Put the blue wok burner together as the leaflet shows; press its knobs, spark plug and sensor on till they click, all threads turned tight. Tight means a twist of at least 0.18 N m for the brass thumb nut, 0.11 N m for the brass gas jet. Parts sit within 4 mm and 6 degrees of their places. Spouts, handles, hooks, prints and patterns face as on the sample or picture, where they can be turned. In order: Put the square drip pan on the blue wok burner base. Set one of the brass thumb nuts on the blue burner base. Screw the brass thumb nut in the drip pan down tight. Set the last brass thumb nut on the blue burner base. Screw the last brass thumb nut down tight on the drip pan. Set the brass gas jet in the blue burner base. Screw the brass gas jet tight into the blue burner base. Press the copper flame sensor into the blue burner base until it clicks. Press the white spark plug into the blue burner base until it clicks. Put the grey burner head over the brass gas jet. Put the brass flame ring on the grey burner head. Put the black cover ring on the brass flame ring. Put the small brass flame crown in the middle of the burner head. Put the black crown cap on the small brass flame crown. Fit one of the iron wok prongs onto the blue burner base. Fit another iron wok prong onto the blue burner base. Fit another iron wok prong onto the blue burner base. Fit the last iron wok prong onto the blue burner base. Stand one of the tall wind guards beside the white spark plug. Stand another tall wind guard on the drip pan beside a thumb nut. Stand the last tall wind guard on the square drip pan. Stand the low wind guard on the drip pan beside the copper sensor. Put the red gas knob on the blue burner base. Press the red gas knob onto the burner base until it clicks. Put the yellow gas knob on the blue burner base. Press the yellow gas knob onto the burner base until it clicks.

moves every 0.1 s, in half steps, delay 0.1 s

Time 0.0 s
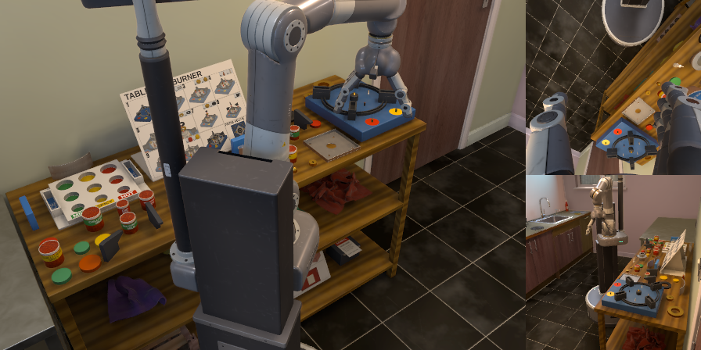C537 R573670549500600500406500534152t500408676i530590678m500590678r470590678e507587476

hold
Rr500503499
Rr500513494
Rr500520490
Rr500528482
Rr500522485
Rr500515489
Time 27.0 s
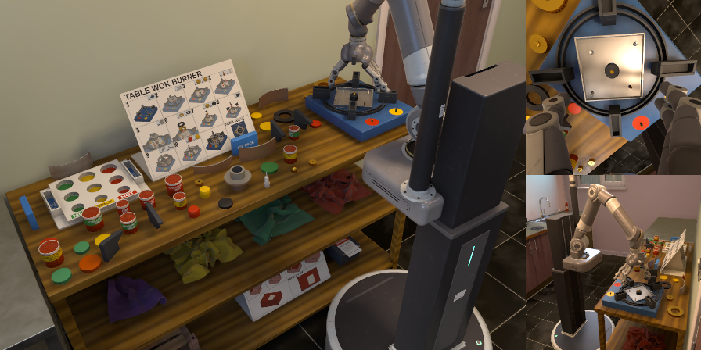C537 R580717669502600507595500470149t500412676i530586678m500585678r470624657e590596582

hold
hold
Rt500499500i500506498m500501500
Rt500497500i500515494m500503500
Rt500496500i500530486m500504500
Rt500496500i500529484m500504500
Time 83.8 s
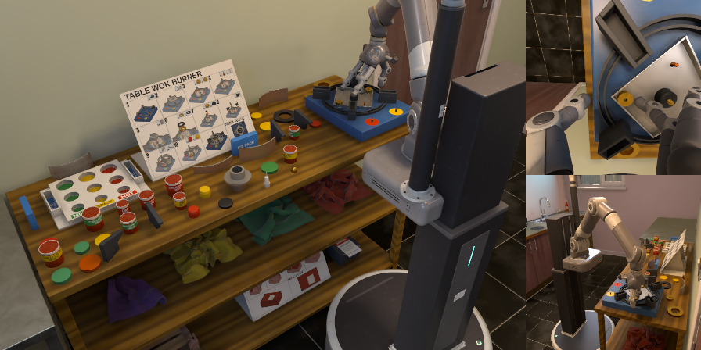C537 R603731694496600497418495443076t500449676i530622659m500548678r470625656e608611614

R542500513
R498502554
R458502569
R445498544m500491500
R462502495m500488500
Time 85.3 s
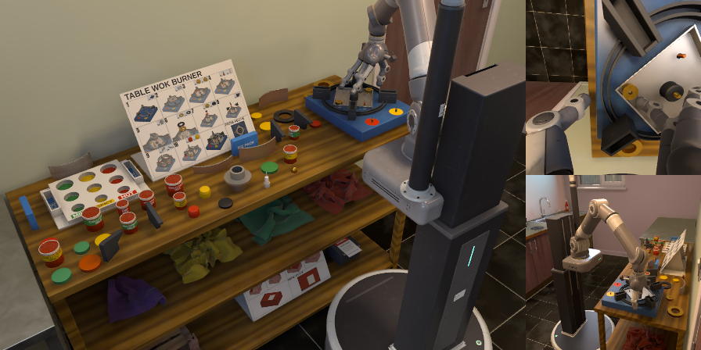C537 R601732698496600497418495443077t500449676i530622659m500549678r470625656e608613616

R534500452m500501500
R511500485
hold
hold
R523500513
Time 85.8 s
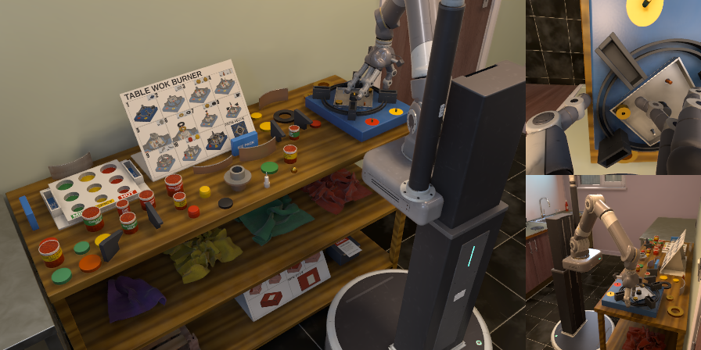C537 R605731690496600497418495443077t500448676i530622659m500549678r470625656e610607609

R534500531
R502500555
R459500567
R442498545m500490500
R461502497m500486500
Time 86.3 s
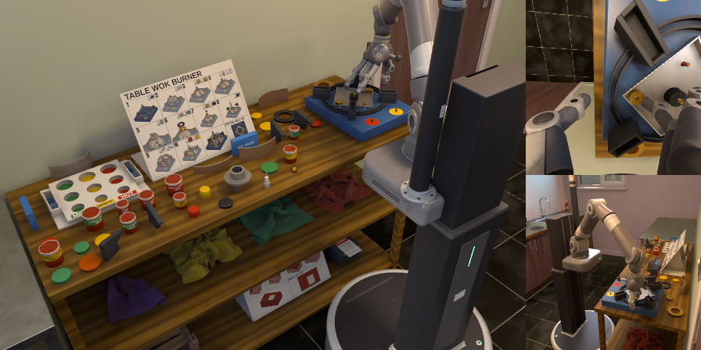C537 R605731699495600497418494443088t500448676i530622659m500560678r470625656e610613616

R502498446m500496500
R538496430e512460455
R552500466m500502500
R540500514
R498502554m500501500
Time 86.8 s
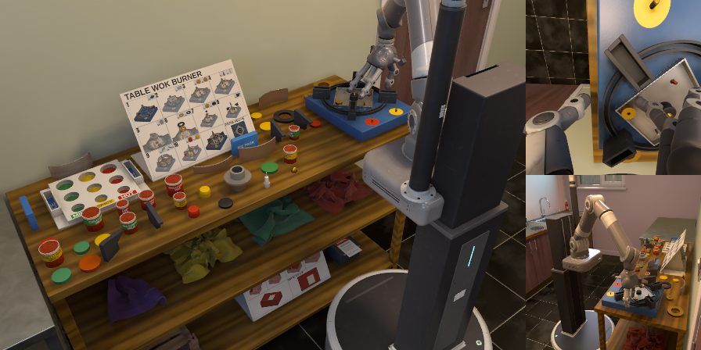C537 R609731692495600498418495444077t500448676i530622659m500549678r470625656e610608610

R459502567498500499500
R445498544m500490500
R461502497m500487500
R501498448m500496500
R538496430
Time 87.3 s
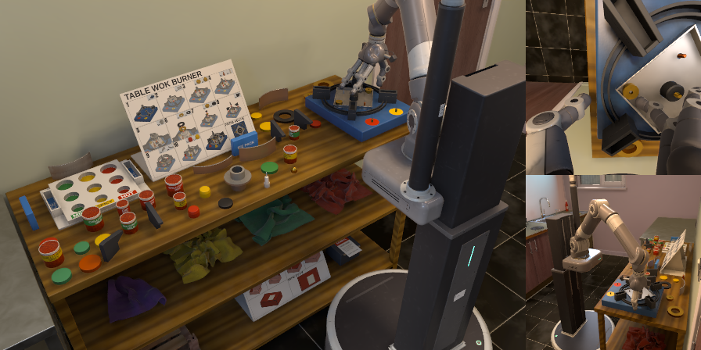C537 R601732700496600496418494444078t500448676i530622659m500550678r470625656e608613616

R553500464m500501500
R540500514
R498502556
R461502567
R447498544m500491500
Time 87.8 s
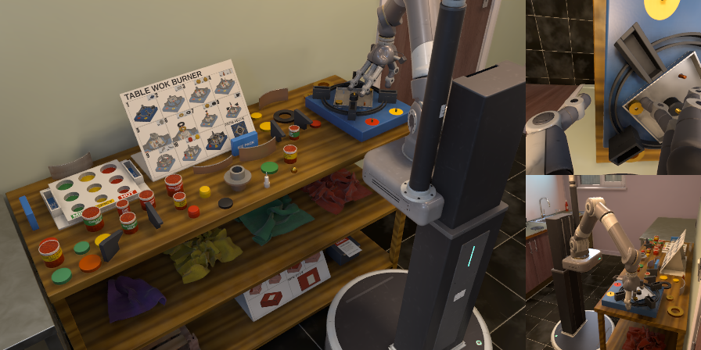C537 R607731697495600496418494443089t500448676i530622659m500561678r470625656e612611614

R461502497m500487500
R499498448m500496500
R538496430m500499500e510460453
R552498466m500501500
R540500514
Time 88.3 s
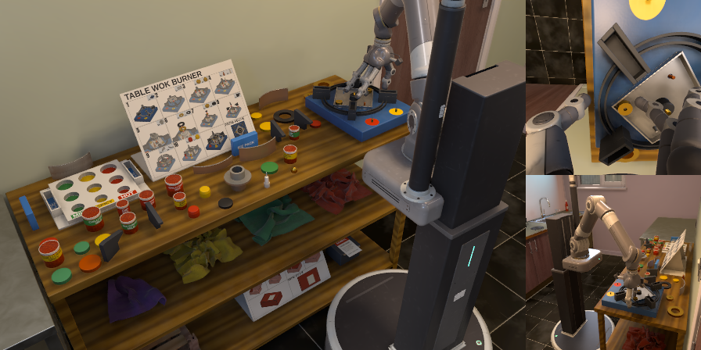C537 R606731691496600497418495444077t500448676i530622659m500549678r470625656e609609611

R498502554
R459502567
R444498546m500491500
R459502496m500486500
R501498448m500495500
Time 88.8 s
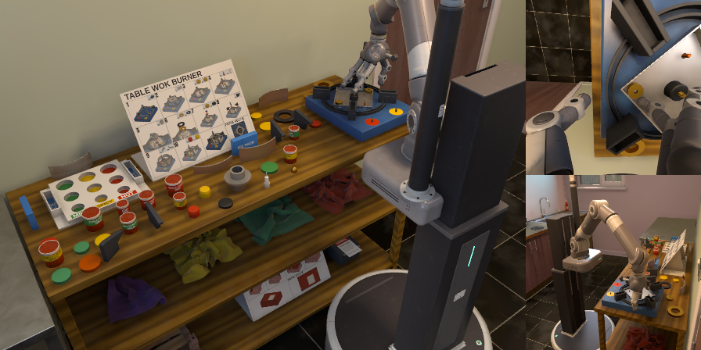C537 R602732701496600496418494443079t500448676i530622659m500551678r470625656e608614617

R538496432m500499500
R552500466m500501500
R540500512
R498502554m500501500
R461502567
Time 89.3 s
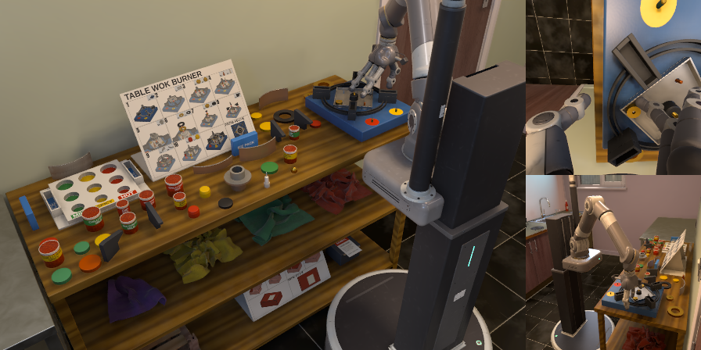C537 R610731694495600497418494444080t500448676i530622659m500552678r470625656e612609611

R444500546
R461502497m500487500
R501498448m500495500
R534496429m500499500
R534500452
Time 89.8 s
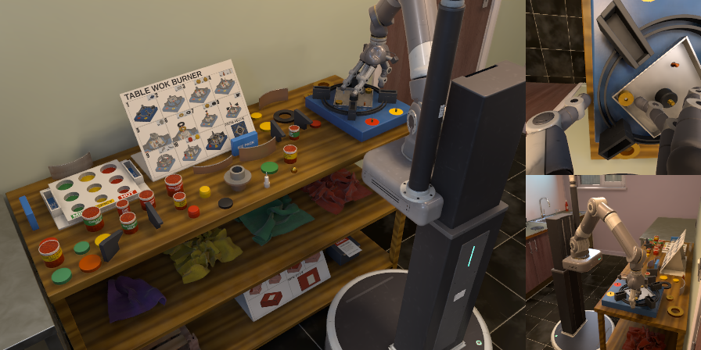C537 R603731694496600497418495444076t500448676i530622659m500548678r470625656e609611614

hold
R498500499m500501500
hold
R504500501e493502504
R519500514
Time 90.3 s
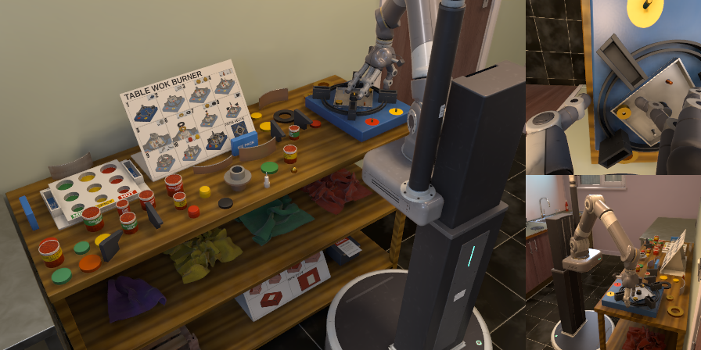C537 R606731690496600497418495444077t500448676i530622659m500549678r470625656e611607610

R527500529
R500500554
R459500565
R442498545502500499500m500491500
R459502496m500487500
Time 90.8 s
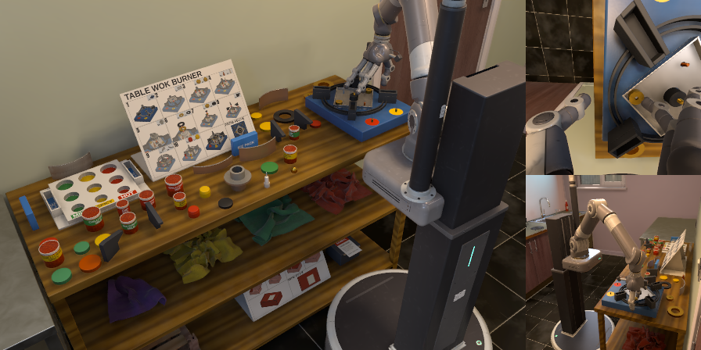C537 R603731701495600496418494443084t500448676i530622659m500555678r470625656e610613616

R501498448m500496500
R538496430m500499500
R553498464m500501500
R540500512
R498502554
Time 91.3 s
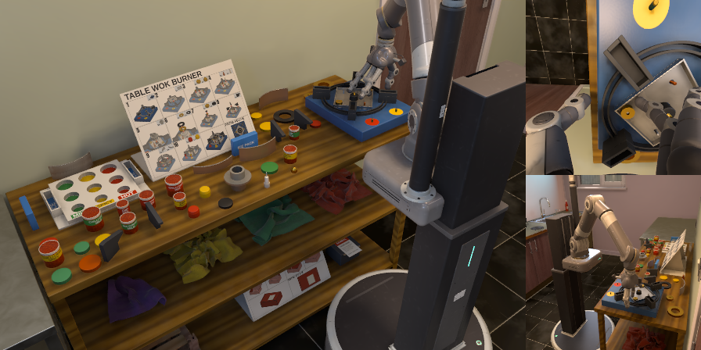C537 R609731691496600497418495443077t500448676i530623659m500549678r470625656e611608610

R458502569
R444498546m500492500
R461502497m500488500
R502498446m500496500
R538496430m500499500e512458454
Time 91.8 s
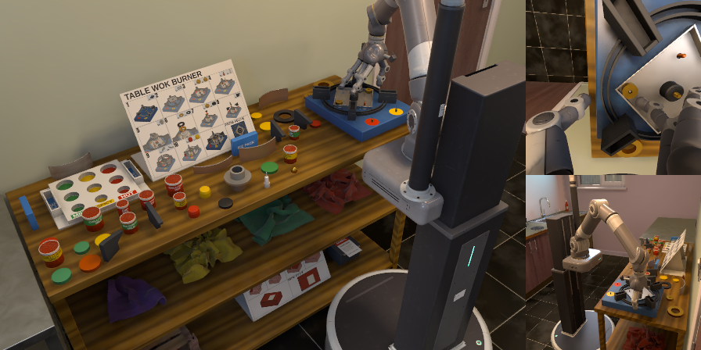C537 R600732698496600496418495443077t500448676i530623659m500549678r470625656e608613616

R552498466m500501500e516478476
R540500514
R500502554
R461502567
R443498543m500491500
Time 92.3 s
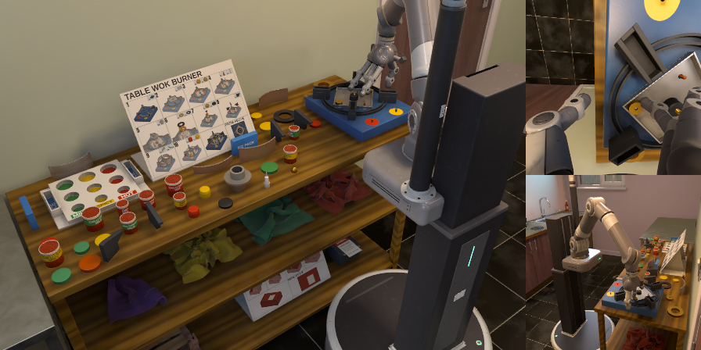C537 R607731697495600496418494443089t500448676i530623659m500561678r470625656e611611614

R459502496m500487500
R501498448m500495500
R538496432m500499500
R552500466m500501500
R540500512
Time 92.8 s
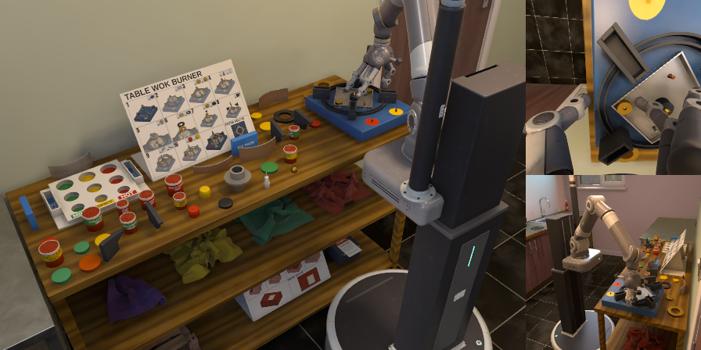C537 R606731691496600497418495443077t500448676i530623659m500548678r470625656e609608611

R498502554
R459502567
R445498544m500492500
R461502497m500488500
R501498448m500496500e493470467
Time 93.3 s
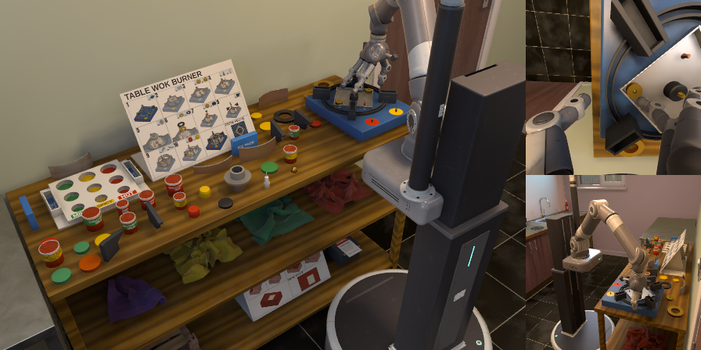C537 R601732701496600496418494443079t500448676i530623659m500551678r470625656e609614617

R538496432m500499500
R552500466
R542500513m500501500
R498502554
R459502567
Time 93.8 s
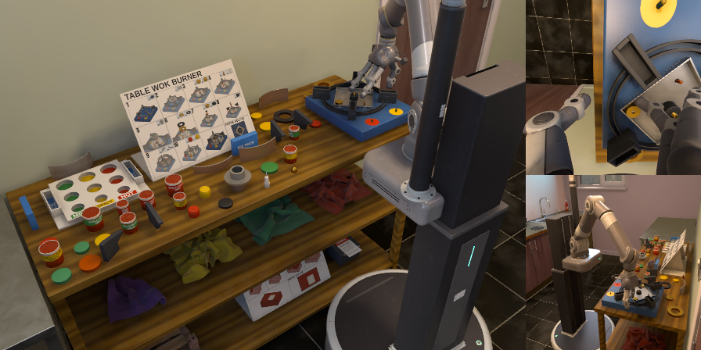C537 R609731694496600497418495443080t500448676i530623659m500552678r470625656e611609611

R445498544m500491500
R459502496m500487500
R501498448m500496500
R538496432
R552500466m500501500
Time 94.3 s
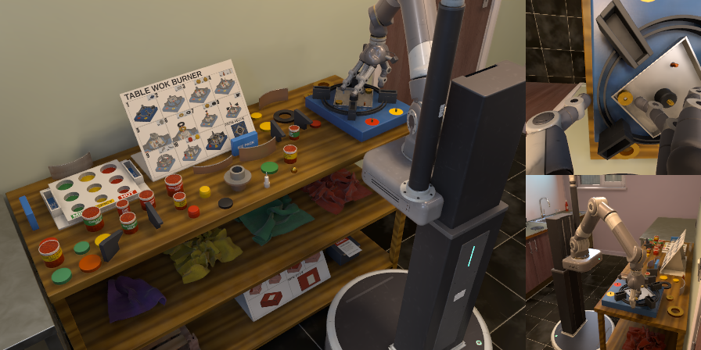C537 R603731694496600497418495443076t500448676i530623659m500548678r470625656e608611614

R540500512
R498502554
R459502567
R445500544
R461502497m500488500
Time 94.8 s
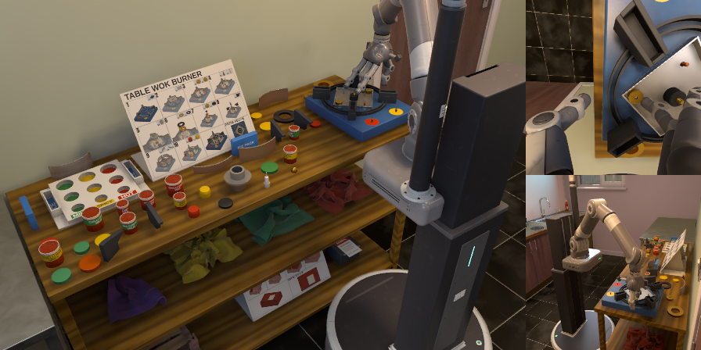C537 R604731701496600497418494443083t500448676i530623659m500555678r470625656e610613616

R501498448m500496500e494470465
R534496429m500499500e508458452
R534500452
Rm500501500
hold
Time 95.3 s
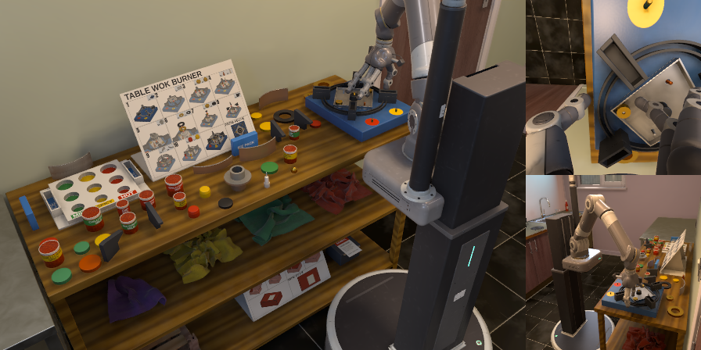C537 R606731689496600497418495443077t500448676i530623659m500549678r470625656e609607610

R498500499
R502498501
R517498514
R525500527
R513500533
